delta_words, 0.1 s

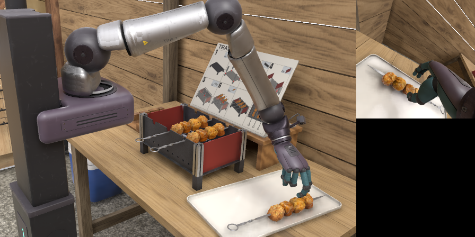R 354 593 960, 1 100 0, 47 0 -88, 50, tips 15 14 124, 24 79 125, 6 79 125, -10 40 66, -21 39 60. Base. Camera 686, 1 37 93, 100 -2 0

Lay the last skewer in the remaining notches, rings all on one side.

R down 7 tipaway 0 open 1t500500500i500501500m500500500r500500500l500500500 B500500500
